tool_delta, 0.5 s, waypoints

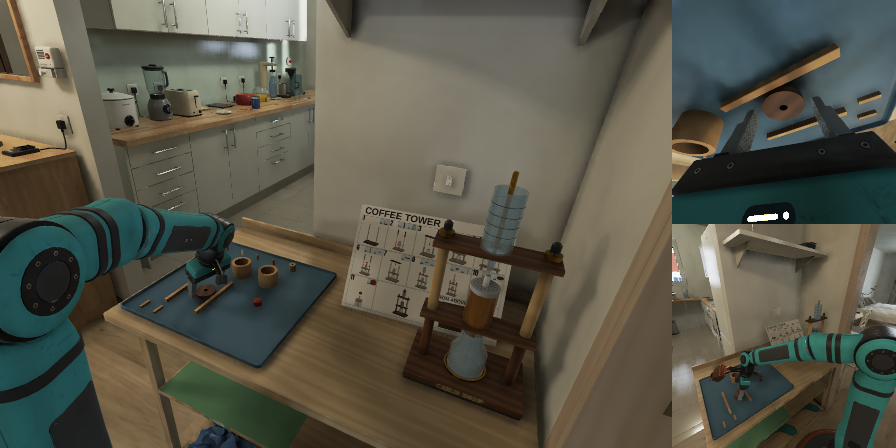R -354 642 858, -28 93 23, -65 -1 -76, 75. Base. Camera 676, 2 44 90, 100 -4 0

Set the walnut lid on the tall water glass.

R503500505500500500472 B500500500
